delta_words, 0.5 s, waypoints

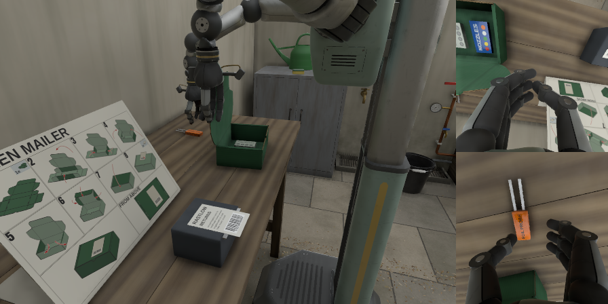R -145 391 1178, 0 100 -1, 46 1 89, 51, tips 0 -35 145, 23 33 146, 0 33 147, -23 33 147. L -53 245 758, 0 100 0, -21 0 -98, 0, tips 0 9 145, 23 -2 146, 0 -6 147, -23 -3 145. Base. Camera 460, -1 43 90, 100 1 0

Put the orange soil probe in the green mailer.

R left 5 down 18 near 24 tipaway 0 open 1t500500500i500500500r500500500 L near 1 open 1t500497499i500500500m500503499r500500500 B500500500
